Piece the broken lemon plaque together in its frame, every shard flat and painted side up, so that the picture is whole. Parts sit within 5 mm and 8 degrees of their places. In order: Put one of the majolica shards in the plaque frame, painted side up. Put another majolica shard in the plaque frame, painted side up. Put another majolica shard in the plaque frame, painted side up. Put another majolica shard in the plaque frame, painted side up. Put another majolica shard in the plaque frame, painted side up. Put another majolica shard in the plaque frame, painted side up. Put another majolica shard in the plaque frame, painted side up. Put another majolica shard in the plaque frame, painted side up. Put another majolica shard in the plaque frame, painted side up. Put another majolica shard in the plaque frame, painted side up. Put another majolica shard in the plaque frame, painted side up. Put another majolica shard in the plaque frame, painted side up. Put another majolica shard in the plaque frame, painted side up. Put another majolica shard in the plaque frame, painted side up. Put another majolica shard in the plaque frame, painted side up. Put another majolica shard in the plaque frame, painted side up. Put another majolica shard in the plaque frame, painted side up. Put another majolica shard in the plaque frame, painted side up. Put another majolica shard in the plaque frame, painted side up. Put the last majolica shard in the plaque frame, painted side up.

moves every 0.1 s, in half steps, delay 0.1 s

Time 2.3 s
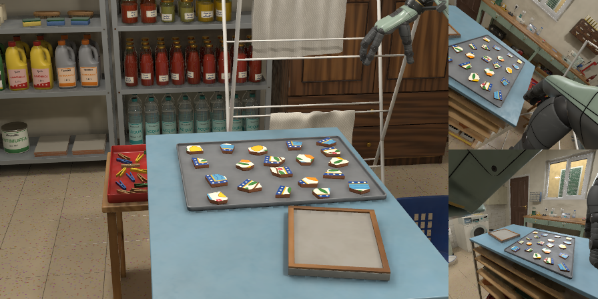C523 R628625728500600500401500490115t519487648i527625649m505626650r484626645e692606667

hold
Rm500498500
Ri497500500m500477498r500488501
Ri495500500m501448482r500451492
Ri493500499m502436455r502430465
Rm502455450r503442438
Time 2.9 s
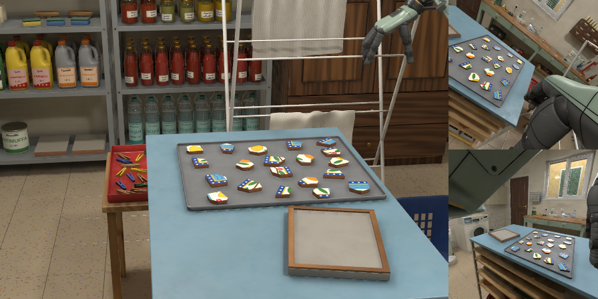C523 R628625728500600500401500490105t519487648i524625649m505598646r484606646e692606667

Rm502481465r503474446
Rm501496487
Rm500499493r500500492
Ri500501500m500500495r500500498
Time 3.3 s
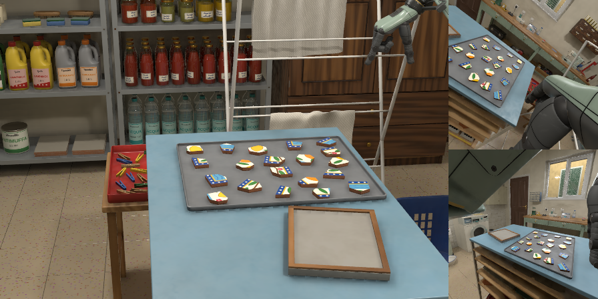C523 R628625728500600500401500490081t520487647i520621650m508553595r486548582e692606667

R496502494500498500500t500503501i500497500m500500496
R490506484500496500500t500507501i500493500
R475512467500494500500t500510501i500491500
R461518445500490500500t500511500i500491500
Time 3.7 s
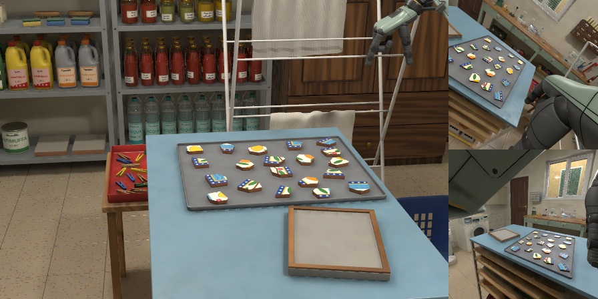C523 R627626726500600500401500488075t520490648i520617650m508553590r486548580e692607666

R446526425500484500500t500510500i500490500
R436532412500480500500t500510500i500490500
R430536404498480500500t500510500i500490500
R429534402496480500500t500511500i500490500
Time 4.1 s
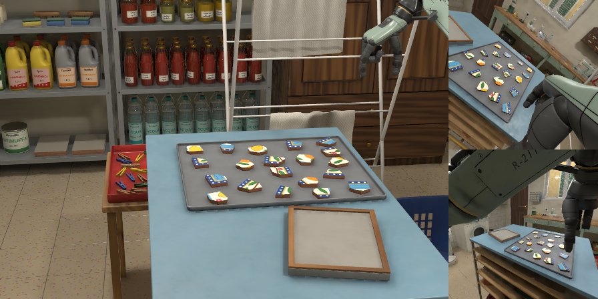C523 R616631711500600500403500477055t520504649i520604650m508553590r486548580e688610658

R429536402496480500500t500511500i500489500
R429534402496478500500t500510500i500489500
R429534402496478500500t500510500i500489500
R427536402496480500500t500510500i501489500
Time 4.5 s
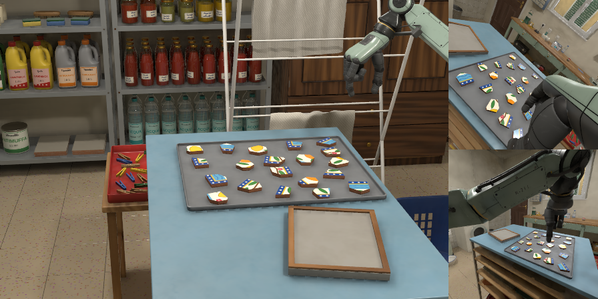C523 R601639689502600498407501462035t520517649i520590650m508553590r486548580e683612650

R429536402496480500500t500510500i500493500
R429534402496480500500t500510500i500495500
R428534404496480500500t500499500i500498500
R428534404496478502500t501508498i502488497m500500498r500500498
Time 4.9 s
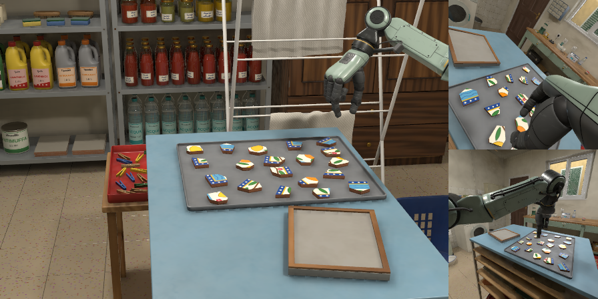C523 R585647667504600496415501448018t520529649i520580650m508553590r486548580e676611643

R427534402498478502500t500501500i500498500m500500499r500500499
R427534402498480500500t500504500m500500501
R430534404496480500500t499500500i499504501m500500501r500500501
R430532406496480500500t500511497i501490497m500500498r500500499
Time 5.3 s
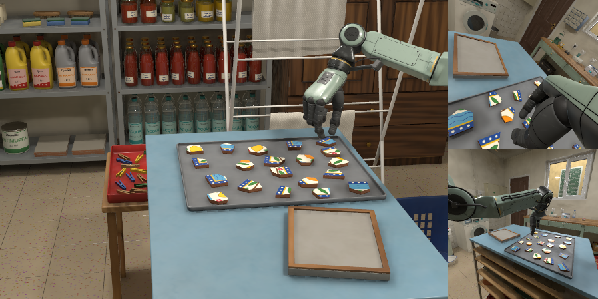C523 R570655645506600495424501435013t520533649i521576650m508552589r486548579e664607638

R434528414498482502500t500502500i499500500m500500499r500500501
R442524423500486502500t500504499i500496499r500500499
R459520443500488502500t501508498i501493498m500500497r500500497
R473512463t500498501i500504501m500500501r500500501
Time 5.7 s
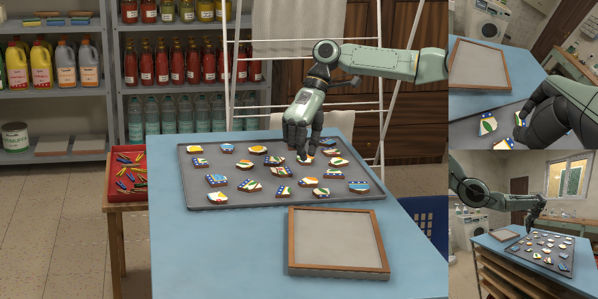C523 R556662626508600495434501425006t520538648i521573649m508553588r486548579e650597633

R484504482498496502500i499507502r500500502
R494500496t499493502
hold
hold
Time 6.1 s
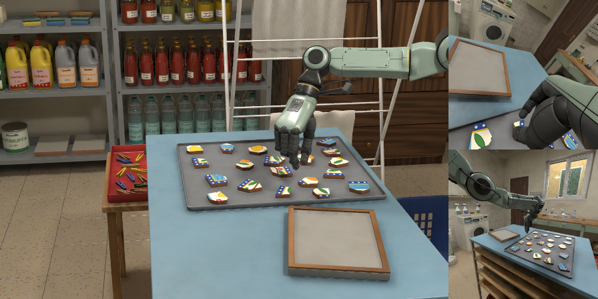C523 R552663620508600495438500422009t519537648i521576650m508553589r486549580e645592632

hold
R498502500500508502500
R494504500500518502500
R490508500500532500500
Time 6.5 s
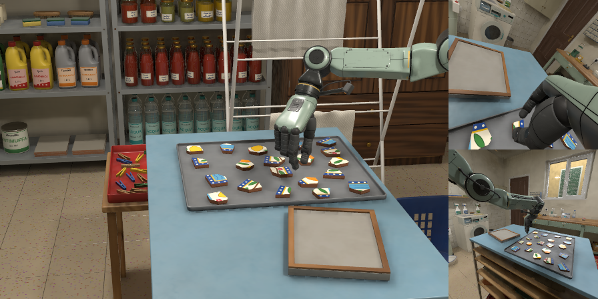C523 R552664620507600494436500424010t519536648i521576650m508553589r486549580e646594631

R486512502500546500500
R484516502500558500500
R484518502502564500500
R484516502502562500500
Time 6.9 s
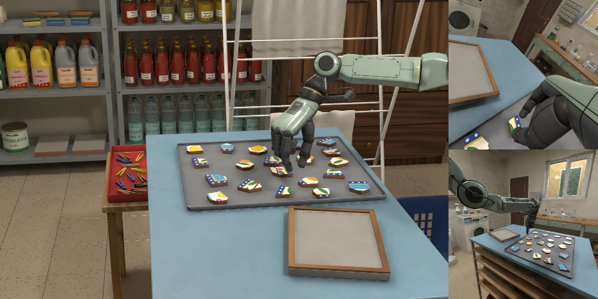C523 R549666621505600492414500449010t519536648i521576650m508553589r486549580e653600628

R484514502500558502500
R484514502502556502500
R484514502502554502500
R484514502502552502500
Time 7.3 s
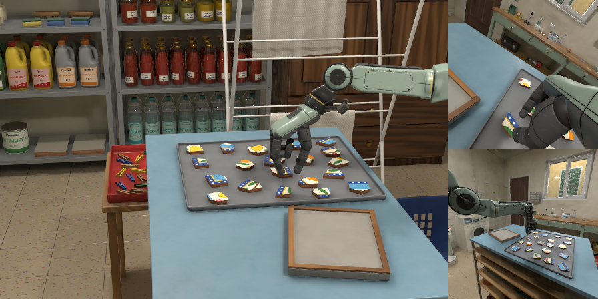C523 R545669621501600491400501491010t519536648i521576650m508553589r486549580e659606623

R488510500502542502500
R492506500502528500500
R496502500502514500500
R498500500
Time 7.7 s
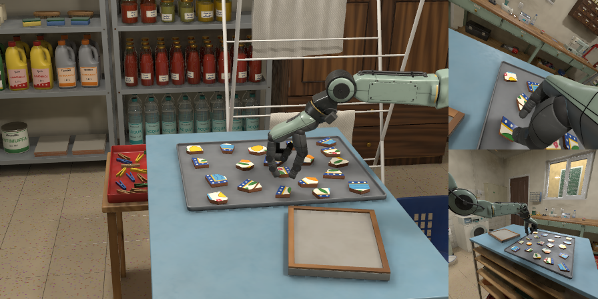C523 R542672621498600491403500522010t519536648i521576650m508553589r486549580e659606619

hold
hold
R502512494
R502526492
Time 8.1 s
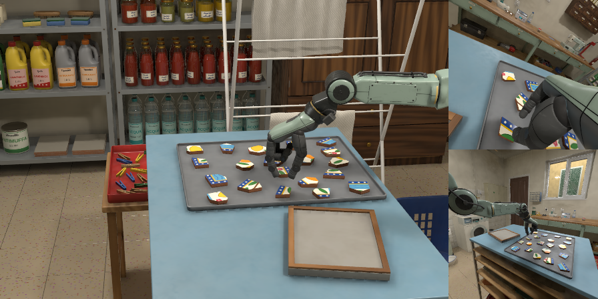C523 R542672621498600492403500524010t519536648i521576650m508553589r486549580e659606619

R502532492
R502530496
R502524498
R500518500
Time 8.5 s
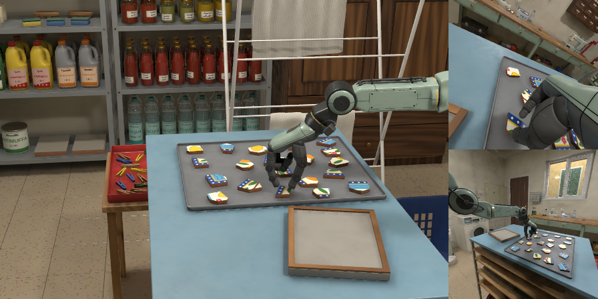C523 R543679620498600492403500524010t519536648i521576650m508553589r486549580e659606618

R500514500
R500510500
hold
hold
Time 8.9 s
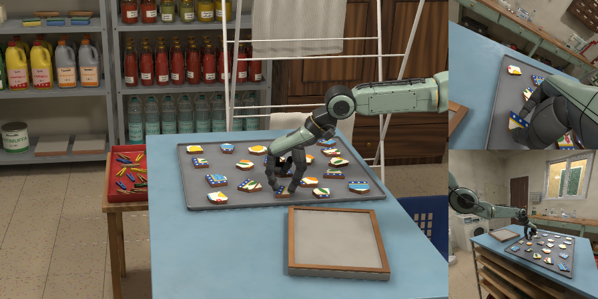C523 R542681620498600492403500524010t519535648i521576650m508553589r486549580e658605618

R502502500
R502500500t500501500
Rt500505500
hold
R500504500i500499500
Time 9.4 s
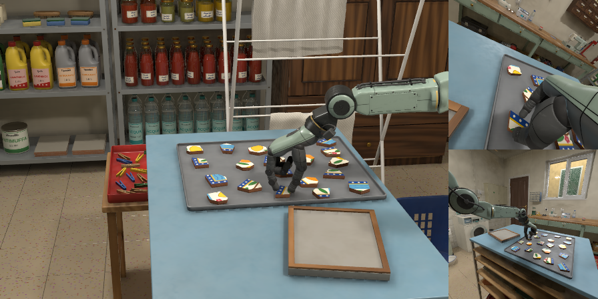C523 R542681620498600492403500524009t519537649i521577650m508553589r486549580e658605618

Rt500505500
hold
Rt500506500
Rt500506500
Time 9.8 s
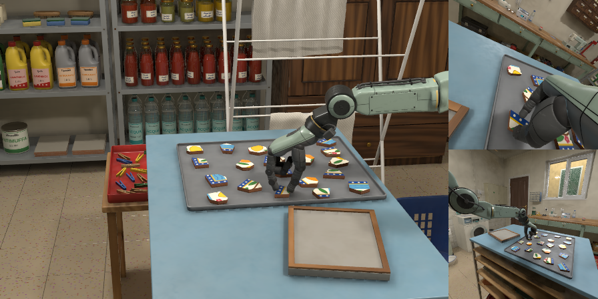C523 R542681620498600492403500524007t519539649i521577651m508553589r486549580e658605618

Rt500507499
Rt500508499
Rt500508499
R502504502
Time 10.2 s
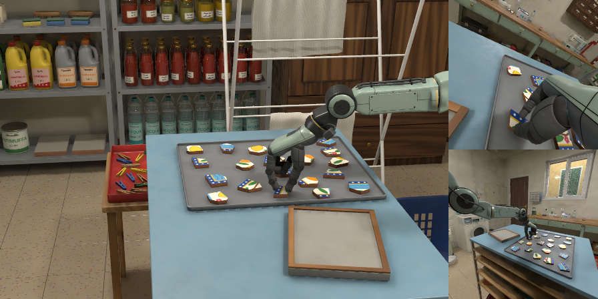C523 R542680620497600492403499524000t519545649i521576650m508553589r486549580e658605618

R502490502t501503499i501495499
R502474500t501509496i501488497m500500497r500500497
R504464494500506502500t502515494i503482495m500500496r500500496
R512464484500516500500t502513495i502486496
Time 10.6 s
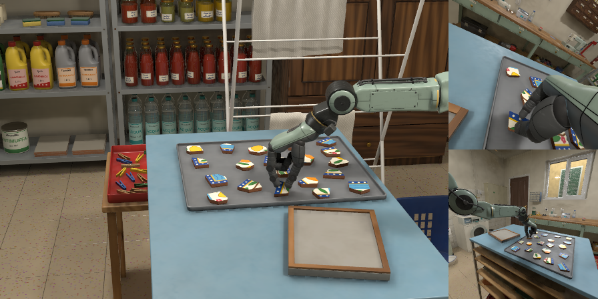C523 R543677620497600492403500525000t519546649i521576650m508553588r486549578e659606618

R523466469500530500500t502511496i502488496m500500496r500500497
R533468457500542500500t502514495i502486495m500500496r500500497
R539478453500548498500t502516495i502484495m500500496r500500497
R539488451500552498500t502518494i502483495m500500496r500501497
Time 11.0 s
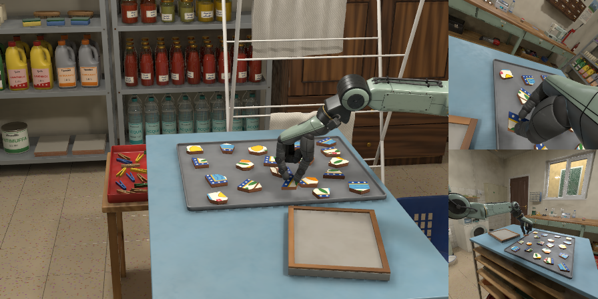C523 R549670613495600492412499548000t519546649i522575650m508553583r486549574e665610613

R541496449500554498500t502519493i502482494m500500496r500501497
R545498445500556498500r500501497
R547498443500560498500m500500497r500501497
R548500439502562498500
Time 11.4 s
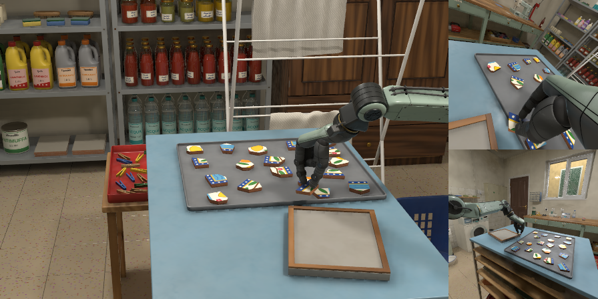C523 R558669602492600494440500580000t518546649i521575650m508553578r486550570e668611605

R550500437502566498500m500501498r500501498
R548502439500564498500
R543506445500556498500
R533510457500544496500
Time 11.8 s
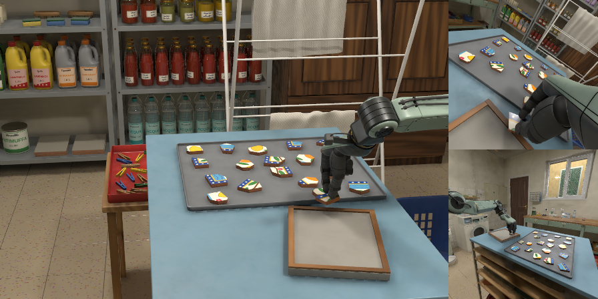C523 R569669589490599498483500599000t518546649i521575650m508554576r486551568e664607594

R521514471500530496500
R512512484500516498500
hold
Rt503516495i502484495r500501499
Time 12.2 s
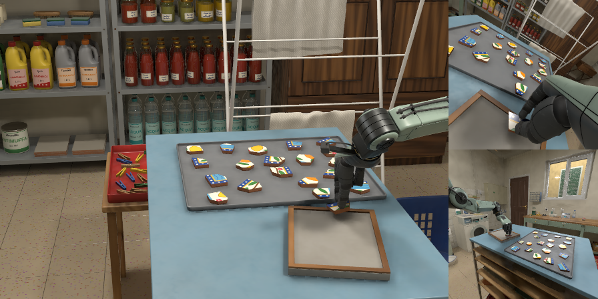C523 R573672584491600501502500600000t518546649i521575650m508554576r486551568e659602588

Rt503510497i502490497m500500499
Rt502509497i501491497
R504502500500504510500
R510506500503514528500t502509497
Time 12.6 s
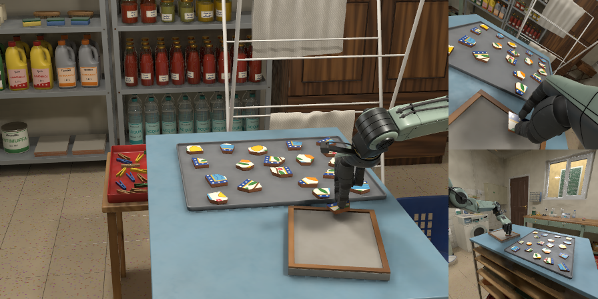C523 R573672584490599500503500600000t518546649i521575650m508554575r486552567e659602588

R512510498505516532500t502510497
R508510498502508518500
R500510500t502509497i501492498
R498512500
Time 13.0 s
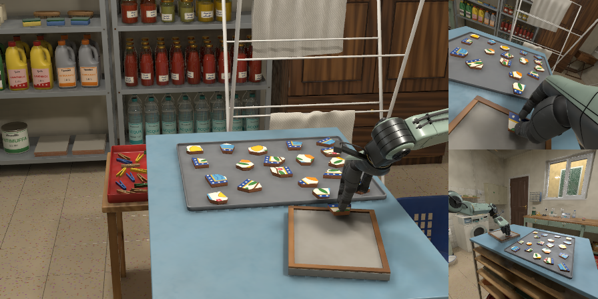C523 R574674584474596503511499599000t518545649i521575650m508554575r486552567e666606589

R498512502
R500510502
R502506502
R502502502
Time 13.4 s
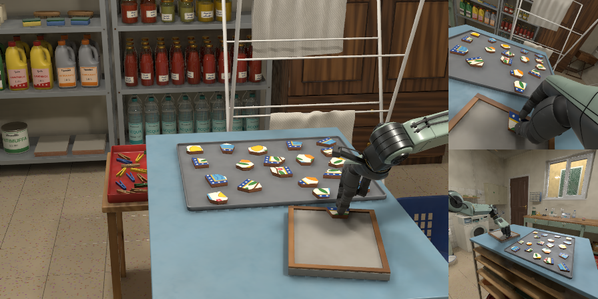C523 R574676584474596503511499599000t519546649i521575650m508554575r486552567e665606589

R500502502
hold
R500502502m500500501
hold
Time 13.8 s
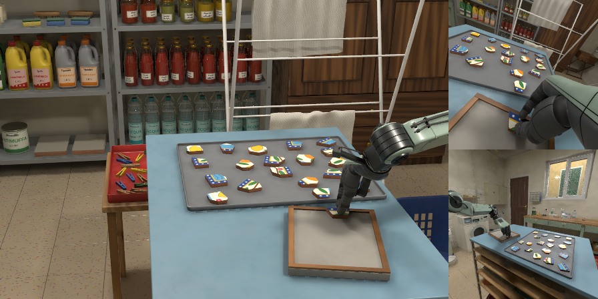C523 R574676584474596503511500599000t519545649i521575650m508554575r486552567e665606589

Rt502511497i502490497
Rt501509497i501491497m500500501r500499501
Rt501503499i501494499m500500502r500498505
Rt501496500i500498500m500499507r500497508
Rt501494500i500499500m500499512r500499506
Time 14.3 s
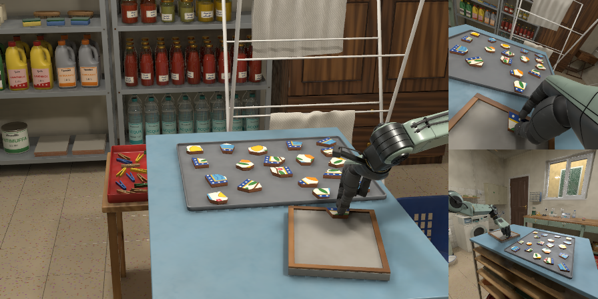C523 R574676584474597503511500599000t519545649i521574650m508554577r486550570e666606589

Rt501493500r500499507
Rt500494500m500500506r500499506
R500494498
R500480500t500499500
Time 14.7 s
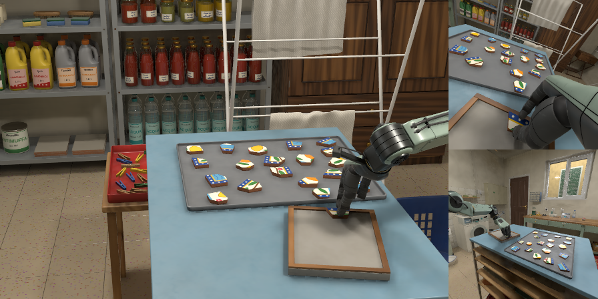C523 R574676584474597503511499599006t520538649i521574650m508552589r486548579e666606589

R502472504500496500500t500498500i500504500
R506472514500488500500t500494500i499507500
R511480528500474500500t500491500i499510500
R515490540500460500500t500491500i499509500
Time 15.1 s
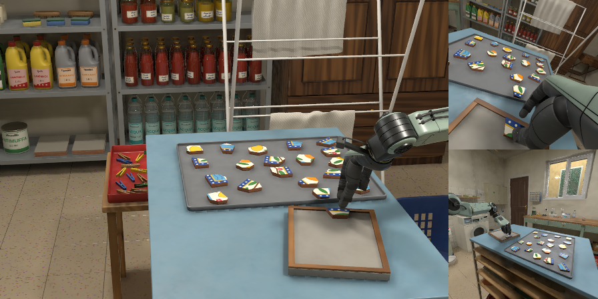C523 R575671586474597501504500600013t520533649i521579650m508552589r486548580e669609591

R521498549500452498500i499506500
R521500555502446496500
R521500557502442494500
R521500555504442492500
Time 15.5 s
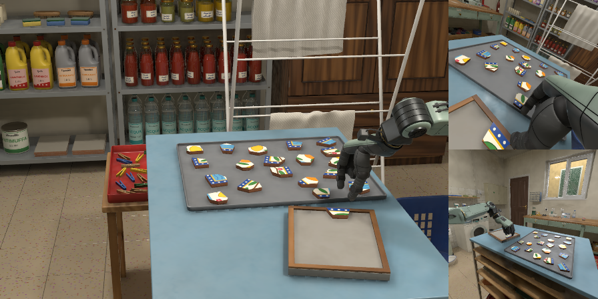C523 R579670597478597492466500594024t519526649i520586650m508552589r486548580e685618602

R521500553504444494500
R521500549504448496500
R519500548506450496500
R519500546506450496500
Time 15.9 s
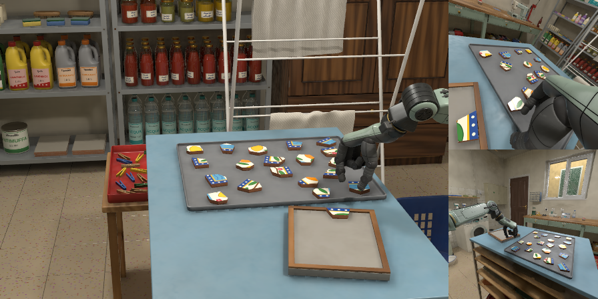C523 R584670608488599488431500572024t519526649i520586650m508552589r486548580e698623611

R517502546506452496500
R517502544506454496500
R517502544506454496500
R519506544506454498500
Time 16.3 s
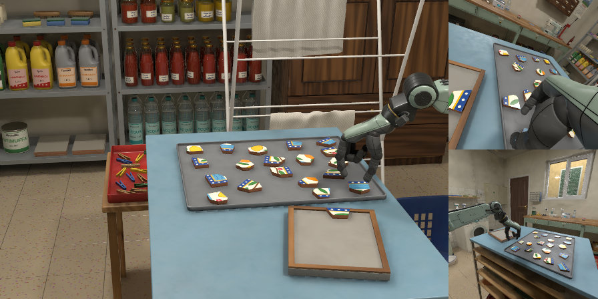C523 R588670618495599489409500542024t520526649i520586650m508552589r486548580e705624615

R519510544504454500500
R517512540504458500500
R513516532502468498500
R509516520500478498500
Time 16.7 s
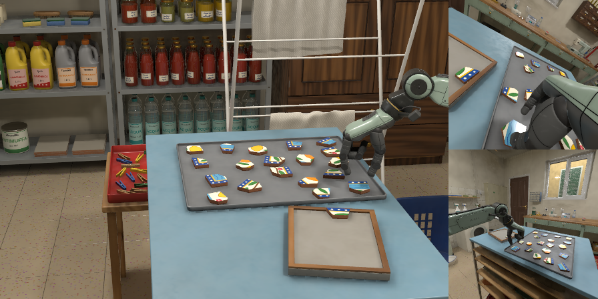C523 R592672627499600492401500511024t520526649i520586650m508552589r486548580e707624617

R502508510500490500500
hold
hold
R502510500
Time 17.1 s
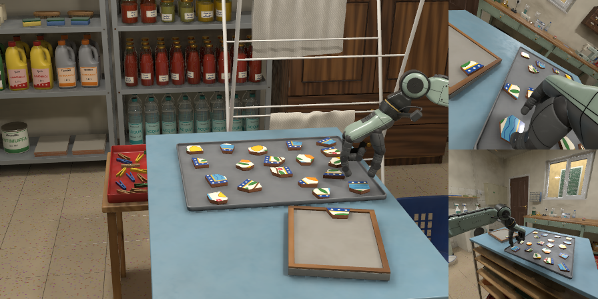C523 R593674629500600491400500504024t520526649i520586650m508552589r486548580e706624618

R502520500500500502500
R500524500
R500522500
R500518500
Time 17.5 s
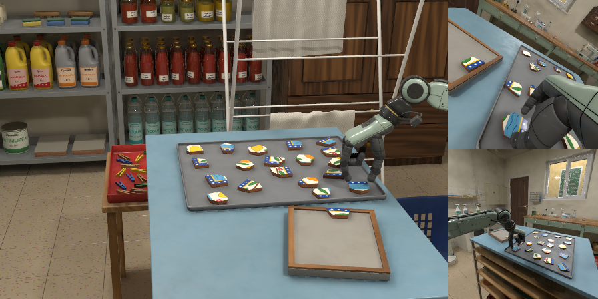C523 R593678629499600491400500504024t520526649i520586650m508552589r486548580e707624618

R500514500t500502500i500498500
R500508500t500506500i500495500
R500504500i500495500
Rt500505500i501494500
